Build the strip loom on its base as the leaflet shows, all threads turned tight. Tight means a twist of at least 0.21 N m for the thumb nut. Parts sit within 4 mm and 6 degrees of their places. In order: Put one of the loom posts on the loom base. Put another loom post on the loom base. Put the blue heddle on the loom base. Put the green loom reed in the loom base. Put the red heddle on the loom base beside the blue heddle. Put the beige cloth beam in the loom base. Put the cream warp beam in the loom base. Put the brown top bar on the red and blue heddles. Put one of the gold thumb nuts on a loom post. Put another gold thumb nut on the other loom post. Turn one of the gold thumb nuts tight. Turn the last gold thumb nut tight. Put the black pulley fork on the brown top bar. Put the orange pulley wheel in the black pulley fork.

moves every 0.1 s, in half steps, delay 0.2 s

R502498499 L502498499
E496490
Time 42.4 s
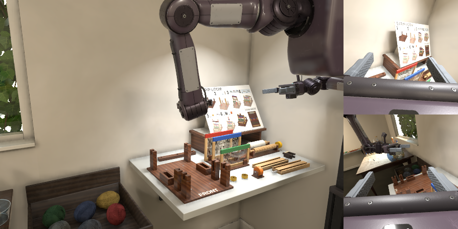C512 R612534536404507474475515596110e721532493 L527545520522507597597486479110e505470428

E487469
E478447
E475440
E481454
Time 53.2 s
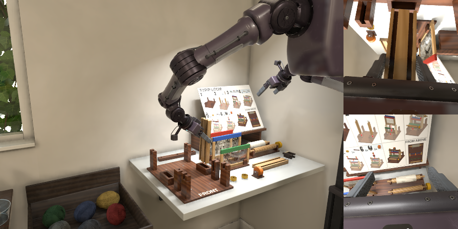C512 R628545592471567568591497542110e707537496 L538593533566565538452499587058e514507446

L500510498
L502504498
L502500498
hold
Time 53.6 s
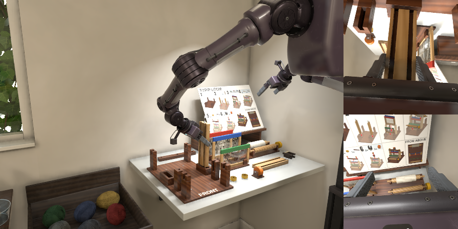C512 R629545592471567568591497542110e707537496 L538596533566565537451499587058e514508447

hold
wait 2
L505496497
L507496497
hold
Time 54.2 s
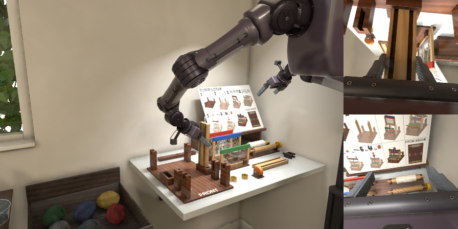C512 R629545592471567568591497542110e707537496 L538596533566565537451499587058e514508447

hold
L502498498498498502500
L502500500
L502502500498500502500
L502506498
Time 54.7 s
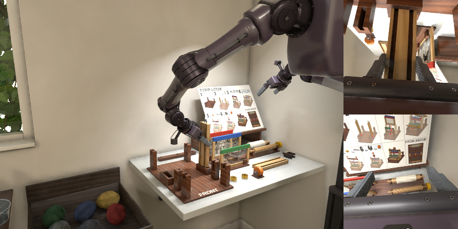C512 R629545592471567568591497542110e707537496 L538596533565566537450500587058e514508447

L502506498
L502508498
hold
L502508498
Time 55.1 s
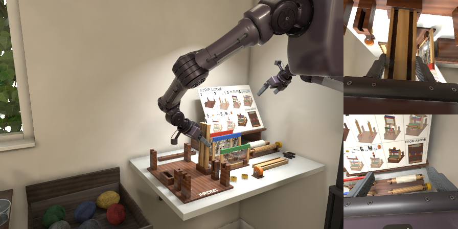C512 R629545592471567568591497542110e707537496 L538596533565566537451500587058e515508448

hold
hold
L502500498
L502492498
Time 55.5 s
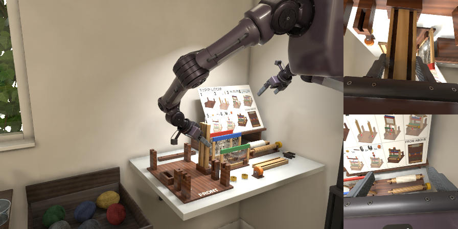C512 R629545592471567568591497542110e707537496 L538596533565566537451500587058e515508448

L502490498
hold
hold
hold
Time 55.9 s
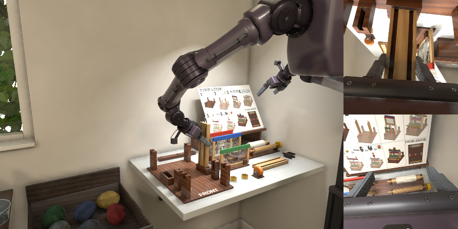C512 R628545592471567568591497542110e707537496 L538596533565567537451501587058e514508447

L506496499502500498500
L508498500505500497500
L506500499503500496500
L504504499
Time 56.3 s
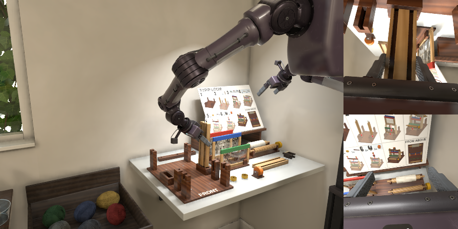C512 R629545592471567568591497542110e707537496 L539595533565566537451500587058e515508447

L504506499
L502506498
L503504496
hold
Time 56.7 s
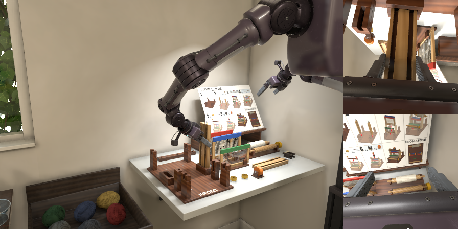C512 R629545592471567568591497542110e707537496 L539597533566565538451500587058e515509448

hold
hold
L502518498
L502536498
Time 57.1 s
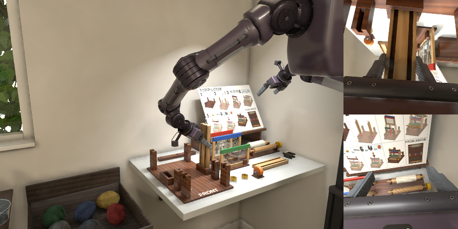C512 R629545592471567568591497542110e707537496 L539598533566565538450500587058e515509448

L502532498
L502518498500502500500
L502508498
L503500496500500500500
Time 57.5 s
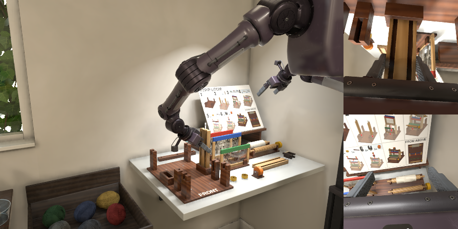C512 R629545592471567568591497542110e707537496 L539604533567564538451500587058e518512452

hold
hold
L502500498500500500512
hold
hold
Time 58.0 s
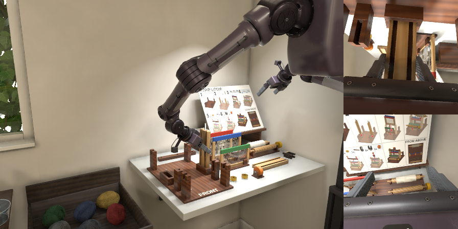C512 R629545592471567568591497542110e707537496 L539604533567564538451500587058e518512453

hold
hold
hold
L503494496
L492480490
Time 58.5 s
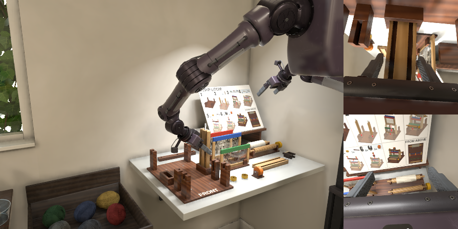C512 R629545592471567568591497542110e707537496 L539605533567564538451500587070e518512453

L480462486
L470450486502498502500
L463448489503496505500
L447450502510492512500
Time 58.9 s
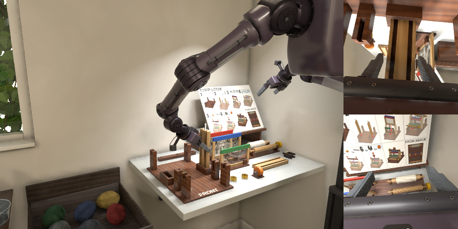C512 R629545592471567568591497542110e707537496 L536599531566564538451500587070e515508448

L432452518515486517500
L422456526518484522500
L421460528518484522500
L434466526515486517500
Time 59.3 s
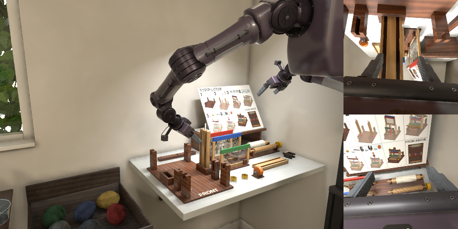C512 R629545592471567568591497542110e707537496 L522589533556567548445487582070e511501440

L451476521510490512500
L473486513505494507500
hold
hold
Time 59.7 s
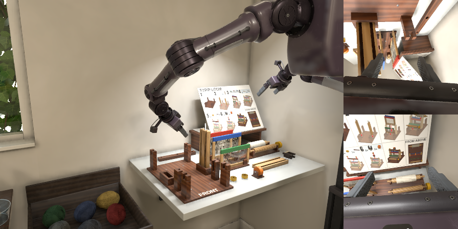C512 R629545592471567568591497542110e707537496 L508583539543568559440473575070e510498438

hold
hold
B501506504
B504517512
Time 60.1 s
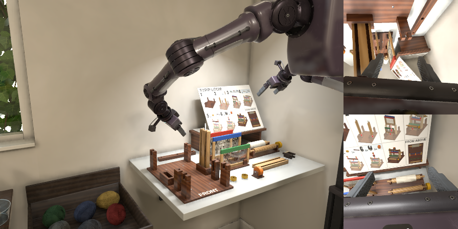C512 R629545592471567568591497542110e707537496 L508582539543568560440472575070e510498438

B506529521
B508538527
B510545532
B510550535
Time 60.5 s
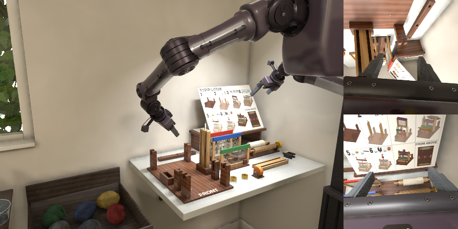C512 R610545591467567566588497547110e693537499 L492582531539568562436472571070e499498430

B510550536
B509547534
B508541530
B507534524
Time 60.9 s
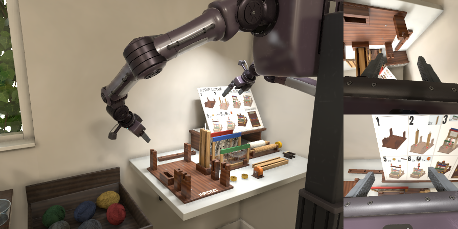C512 R566545583459567562582496558110e665537502 L457583509532568566427472563070e479498412

B505524517
B503513509
hold
hold
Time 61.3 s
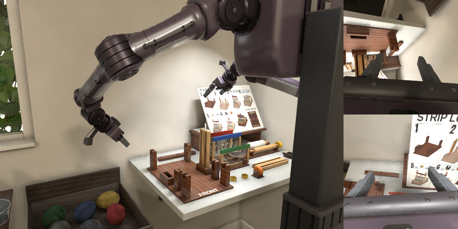C512 R551545579457567560579496561110e650537502 L445583500529568568425472560070e470498402

hold
hold
hold
hold
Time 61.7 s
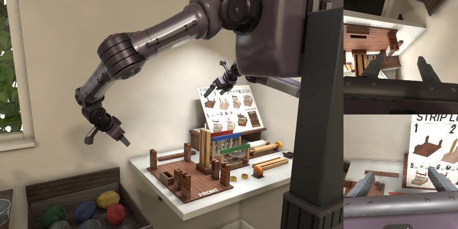C512 R553545579456567560579497561110e650537502 L447582501528568568425472560070e470498402

hold
hold
hold
hold
